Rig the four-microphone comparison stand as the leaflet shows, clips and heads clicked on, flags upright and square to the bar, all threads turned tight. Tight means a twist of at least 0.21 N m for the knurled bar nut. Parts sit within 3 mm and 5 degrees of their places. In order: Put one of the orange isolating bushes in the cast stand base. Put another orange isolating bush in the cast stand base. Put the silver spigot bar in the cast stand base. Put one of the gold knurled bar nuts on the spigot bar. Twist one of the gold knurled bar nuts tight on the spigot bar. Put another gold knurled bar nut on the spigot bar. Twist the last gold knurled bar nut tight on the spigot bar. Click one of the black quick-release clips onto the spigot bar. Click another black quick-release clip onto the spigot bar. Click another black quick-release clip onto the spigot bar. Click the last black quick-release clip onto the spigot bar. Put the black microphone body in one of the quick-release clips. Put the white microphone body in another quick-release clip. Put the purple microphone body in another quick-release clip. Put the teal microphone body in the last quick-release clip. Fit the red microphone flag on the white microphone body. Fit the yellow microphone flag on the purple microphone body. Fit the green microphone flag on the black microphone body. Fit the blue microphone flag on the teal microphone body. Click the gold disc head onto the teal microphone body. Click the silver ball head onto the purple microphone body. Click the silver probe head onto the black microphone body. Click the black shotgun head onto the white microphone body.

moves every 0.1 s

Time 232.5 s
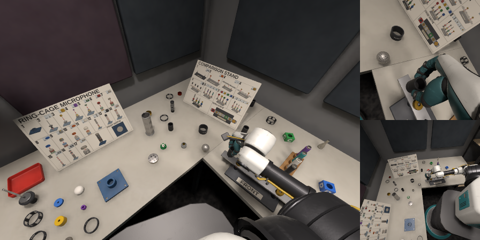C549 R559652338493599492518509598024t515528624i524566625m507566625r490543556l478541551e602605250 E482548

hold
R498499501501500499500
hold
hold
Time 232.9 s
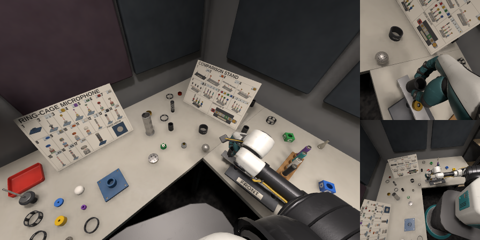C548 R559652339495600494518507598024t515528624i524566625m507566625r490543556l478541551e599609248 E482548

R499501500
R498502500501500500500t506535485
R498503500
R498504500
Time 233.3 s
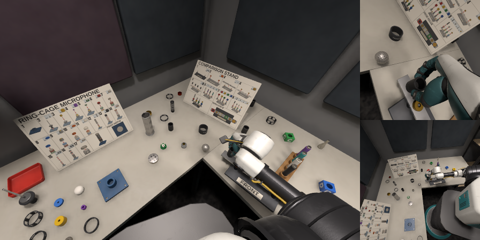C549 R559653339495600495518506598024t516527624i524566625m507566625r490543556l478541551e598610247 E482548

R499505500
R499506501
R498506501
R498507501
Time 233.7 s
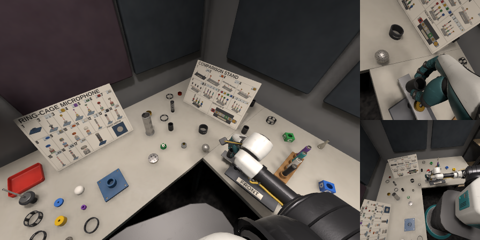C549 R559655339495600495518506598024t517527624i524566625m507566625r490543556l478541551e596612246 E482548

R498507500
R499508500
R499507500
R499509500
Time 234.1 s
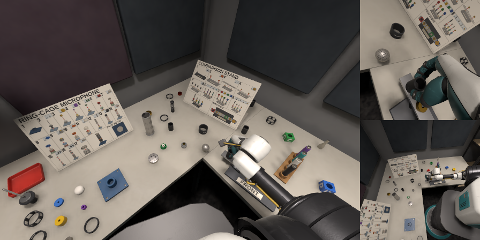C548 R559658339495600496518505598023t517527624i524566625m507566625r490543556l478541551e594614245 E482548

R499512500
R499513500t502536485i497480493m498484492
R499512499t502537484i498482494m498485494
hold
